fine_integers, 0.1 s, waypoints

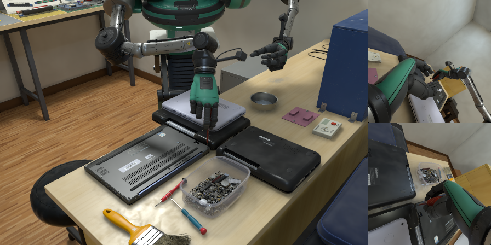R 580 5 101, -6 -5 -100, 99 -9 -6, 9, tips 15 33 124, 24 57 125, 6 58 125, -10 43 56, -22 42 51. L 363 211 207, 37 -93 -2, -93 -36 -3, 42, tips 15 -18 124, 23 -75 126, 6 -75 125, -10 -40 66, -21 -39 60. Base. Camera 1373 -137 584, -85 8 -51, 11 99 -2
58029,520,10077,-23128,-21183,1322,944,1530,3300,12401,2358,5723,12453,558,5765,12452,-983,4349,5583,-2159,4229,5058,36297,21106,20695,14871,-10499,14890,4179,1451,-1808,12449,2322,-7485,12555,588,-7489,12541,-1017,-4043,6608,-2140,-3876,5964,0,0,0

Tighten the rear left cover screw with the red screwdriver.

58063,535,10083,-17820,-25943,1286,57,1553,4731,11969,2221,5095,12217,549,5007,12123,-994,4358,5571,-2118,4236,5049,36307,21061,20644,14873,-10494,14887,4202,1455,-1816,12451,2321,-7490,12553,586,-7495,12537,-1022,-4052,6563,-2108,-3878,5962,-2,24,8
